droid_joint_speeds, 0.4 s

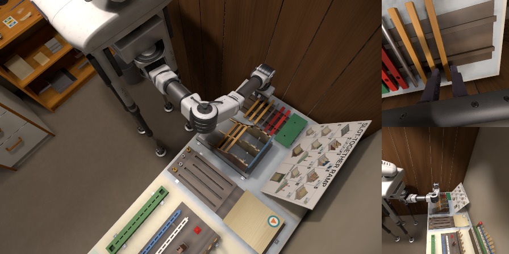R joints 11 102 -103 111 -83 67 1, 583 336 49, -1 11 -99, -99 -10 0, 20. Torso joints 646. Base. Camera 871 -258 1106, -35 20 -91, 67 74 -9

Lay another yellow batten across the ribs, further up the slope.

[-0.03, -0.06, -0.11, -0.01, -0.12, -0.07, 0.04, 0.82, 0.000, 0.000, 0.000, 0.000]
